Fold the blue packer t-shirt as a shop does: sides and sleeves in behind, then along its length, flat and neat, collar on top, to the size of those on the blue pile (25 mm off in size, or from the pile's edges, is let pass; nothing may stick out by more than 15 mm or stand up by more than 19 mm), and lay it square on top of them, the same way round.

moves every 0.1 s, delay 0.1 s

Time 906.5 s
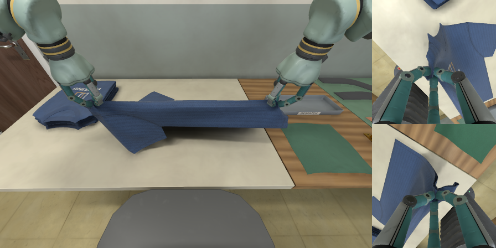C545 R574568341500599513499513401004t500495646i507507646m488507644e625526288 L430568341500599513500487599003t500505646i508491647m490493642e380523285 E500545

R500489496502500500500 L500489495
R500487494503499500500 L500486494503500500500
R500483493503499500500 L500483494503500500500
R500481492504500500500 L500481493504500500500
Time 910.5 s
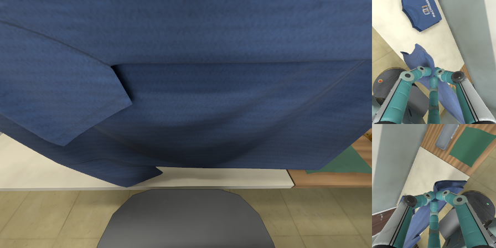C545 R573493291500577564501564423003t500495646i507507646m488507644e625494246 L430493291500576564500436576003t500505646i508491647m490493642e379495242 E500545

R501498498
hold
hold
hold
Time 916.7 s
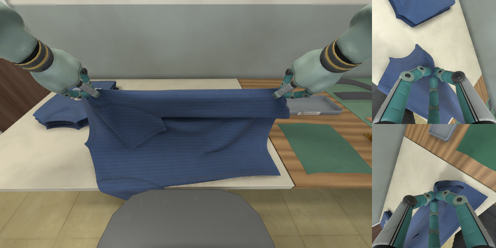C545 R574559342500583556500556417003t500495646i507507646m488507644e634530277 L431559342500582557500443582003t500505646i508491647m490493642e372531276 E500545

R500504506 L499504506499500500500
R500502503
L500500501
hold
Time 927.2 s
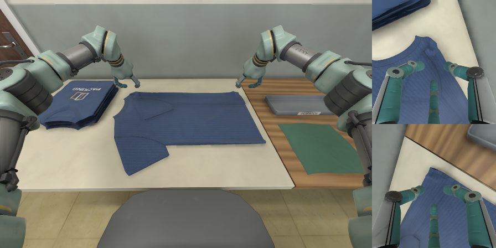C545 R574589408500588547500547412045t500470647i527515646m474516647e598544314 L435589408500588547500453588045t500531646i526485646m474485646e410544314 E500545

R500499496499500500500t500503499i498499499m502498499 L501499495499499500500t500499500i498501500m502501500
R500499494t500508497i491495497m509494496 L502499491t500491497i489506496m511507496
R500498490498500500500t500503499i498499499m503498499 L504499486498497499500t500498499i497502499m502502499
R500498488497500500500t500507498i491495497m509495497 L505498481497496499500t500491498i488507496m511507496
R500498485496500500500t500499501i500500501m499500501 L506498477496495499500t500502502i504498502m496498502
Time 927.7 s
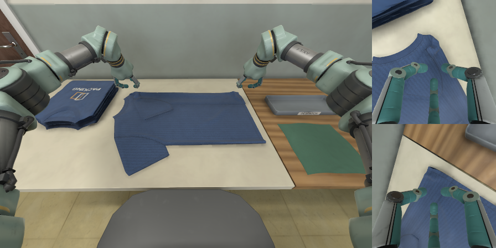C545 R574589406500589545500545411034t500475645i522512644m479512645e598544313 L435590405499589546498454589032t500526645i520488645m480488644e408544313 E500545

R501499483495500500500t500505499i494497499m506497499 L507498473495495499500t500498500i497502500m503502500
R501500480495500500500t500495502i505503503m494503503 L508499470495494499500t500505502i507496503m494496503
R502500477494500500500m495503502 L509498466494493498500t500503501
R501500475493500501500 L510498463493492498500
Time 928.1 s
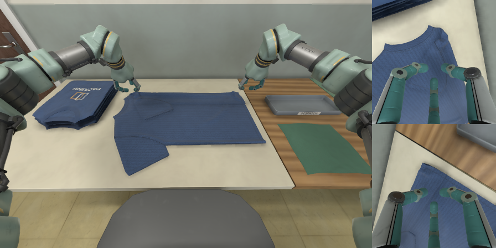C545 R574590400500592540500540408031t500475646i520512645m480511645e601543312 L438589396497591541491459591033t500526646i521488646m479488646e405542311 E500545

R501499475493500501500 L510498462493491498500
R501500474493500500500 L510499462493491499500
R501501474493500500500 L509499462493492499500m499500500
R501502474493500500500 L509499462492492498500
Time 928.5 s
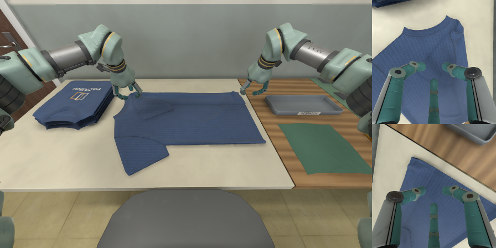C545 R575590391500595533500533405039t500472647i524514647m476514646e605541309 L441589383495594533481467592039t500528647i524486647m477486647e401540308 E500545

R502501475493500500500 L509499462492492498500
R501501475492500500500 L509499462493491498500
R501501474492500500500 L509499462493491498500
R501502474493500500500 L509499462493491498500
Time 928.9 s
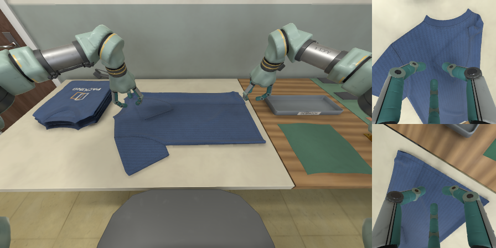C545 R575591383500597524500524403039t500472647i524514647m476514646e609540306 L445590369494597524470475592039t500528647i524486647m476486647e398538306 E500545

R501503474493499500500 L508499463493492498500
R501503474494500500500 L507499463493492498500
R501503473495500500500 L507499463493491498500
R501504472495500500500 L507500462494490498500
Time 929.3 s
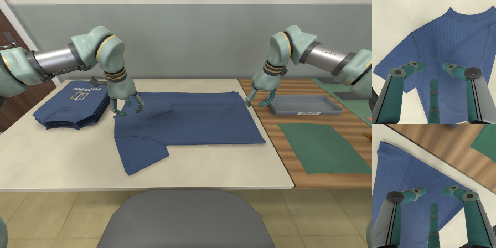C545 R576593373500599516500516401039t500472647i524514647m476514646e612540304 L448590356495599515460484590039t500528647i524486647m476486647e395537304 E500545

R501505471495500500500 L507502461495489498500
R501507471495500500500 L507505461496489498500
R501508471495500500500 L507507461496489498500
R501509472495500500500 L507509461497489497500
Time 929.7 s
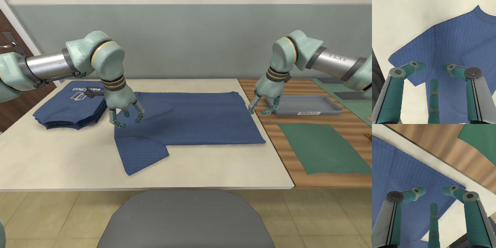C545 R576595364500599511500511401039t500472647i524514647m476514646e617540300 L450591343495599509448490585039t500528647i524486647m476486647e393538303 E500545

R500510473495500500500 L506511461496489497500
R500511474495500500500 L506513463496489497500
R500512476495500500500 L506515465496489498500
R501513479495500501500 L505516467497489498500
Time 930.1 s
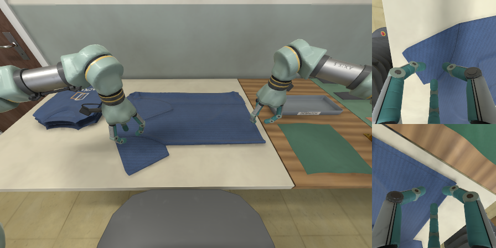C545 R576599354500600505500505400039t500472647i524514647m476514646e621542297 L453595329498600504437495577039t500528647i524486647m476486647e389543301 E500545

R501513481496500501500 L504517469497490498500
R501514484 L503518474498492498500
R500515487499500500500 L503519478498495498500
R500516490 L502520483499497499500
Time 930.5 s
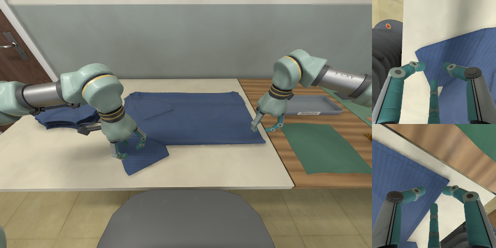C545 R577604348499600500500500400039t500472647i524514647m476514646e623545295 L454602319499600501428499569039t500528647i524486647m476486647e387549300 E500545

R500515493 L502520486
R500512494 L501518490
R500509496 L501514492
R500504497 L500508495
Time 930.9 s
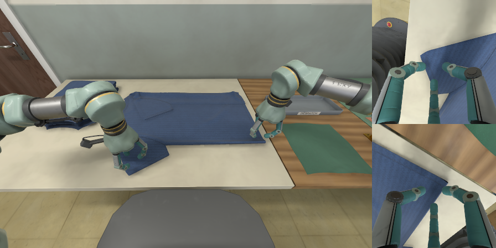C545 R577610345500600500500500400039t500472647i524514647m476514646e625548293 L455609315500600500427500568039t500528647i524486647m476486647e387555300 E500545

hold
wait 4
R500499499 L500499500
R500499500 L500500500
hold
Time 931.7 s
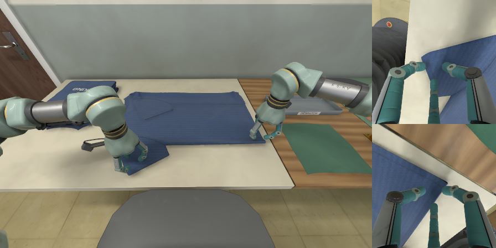C545 R577611345500600500500500400039t500472647i524514647m476514646e625549293 L455611314500600500427500568039t500528647i524486647m476486647e387556299 E500545

hold
R499499499 L499499499
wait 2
R500501499 L500501499
R500504498 L500503499
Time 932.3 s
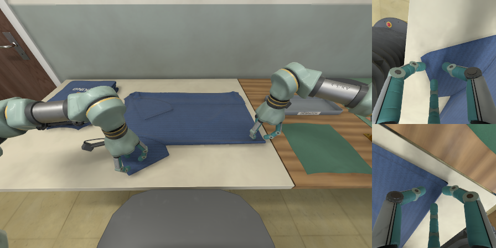C545 R577611345500600500500500400039t500472647i524514647m476514646e625549293 L455611314500600500427500568039t500528647i524486647m476486647e387556299 E500545

R500507498 L500507499
R500508498 L499508499
R500508498 L499509499
R500508498500500499500 L499509499
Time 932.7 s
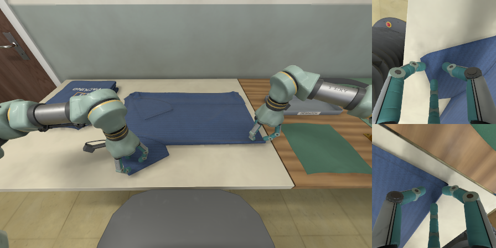C545 R577614345500600500500500400039t500472647i524514647m476514646e625550293 L455613314500600500427500568039t500528647i524486647m476486647e387558299 E500545

R500508498 L500508498
R500506499 L500506498
R500503499 L500503499
hold
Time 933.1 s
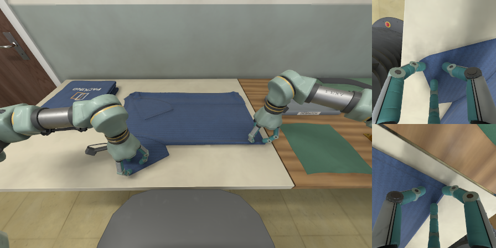C545 R577617345500600500500500400039t500472647i524514647m476514646e625552294 L455617314500600500427500568039t500528647i524486647m476486647e386560299 E500545

hold
hold
R499500499 L499500499
R499501499 L499501499
R499502499 L499502499
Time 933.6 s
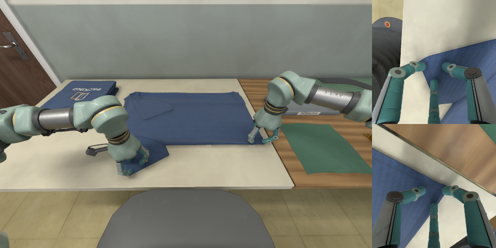C545 R577617345500600500500500400039t500472647i524514647m476514646e625552294 L455617314500600500427500568039t500528647i524486647m476486647e386560299 E500545

R500502499 L500502499
R500502499 L500502499
R500503499 L500502499
hold
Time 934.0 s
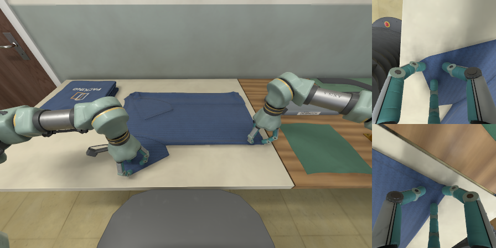C545 R577618345500600500500500400039t500472647i524514647m476514646e625552294 L455618314500600500427500568039t500528647i524486647m476486647e386561299 E500545

hold
Rt500504500i497498500m503499500 Lt500496500i496502500m504502500
R500502499t500505500i496498500m504498500 Lt500495500
Lt500495500i496502500m504502500
Rt500505500i496498500m503498500 Lt500495500i496502500m504502500
